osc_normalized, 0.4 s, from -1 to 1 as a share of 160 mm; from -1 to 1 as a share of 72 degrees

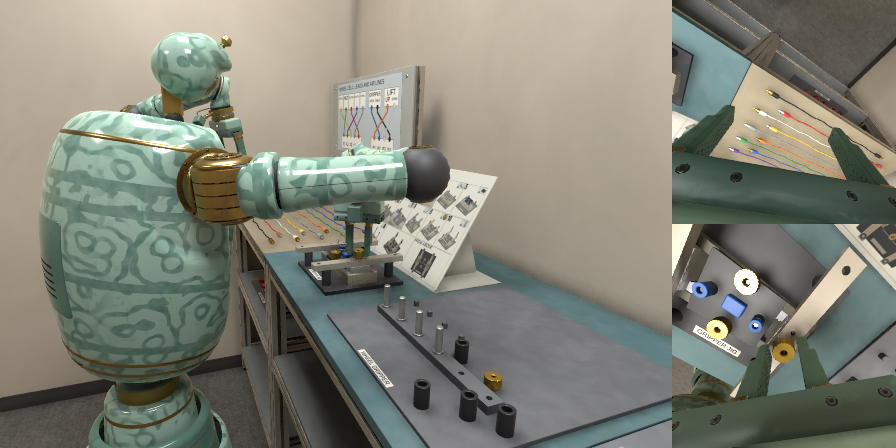R 455 -166 88, 0 0 -100, 50 -86 0, 31. L 378 299 273, 21 0 -98, -1 100 0, 110. Base. Camera -214 -864 388, 63 74 -24, 76 -65 0

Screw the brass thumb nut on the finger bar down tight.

[-0.002, -0.003, 0.000, -0.002, -0.001, 0.626, 0.43, 0.000, 0.000, 0.000, 0.000, 0.000, 0.000, -1.00, 0.000, 0.000, 0.000]
